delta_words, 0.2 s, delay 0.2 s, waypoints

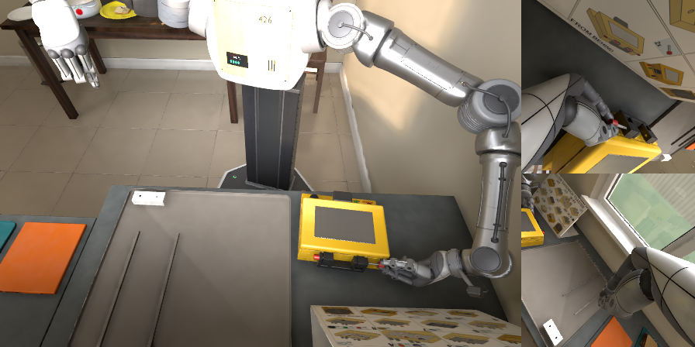R -347 370 554, 0 100 1, 38 1 -92, 0, tips 17 41 133, 20 54 135, 6 48 74, -11 45 66. L 319 775 332, -95 4 31, -2 -100 7, 1, tips 16 -38 134, 17 -62 135, 7 -48 68, -11 -47 60. Base. Camera 836, 0 77 64, 100 0 0

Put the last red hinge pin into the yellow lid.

R right 0 tipaway 0 open 1t501503499i499502500m500500500r500499501 L left 2 up 1 near 1 tipaway 0 close 1t500483494i503517494m500500500r500500500 B500500500
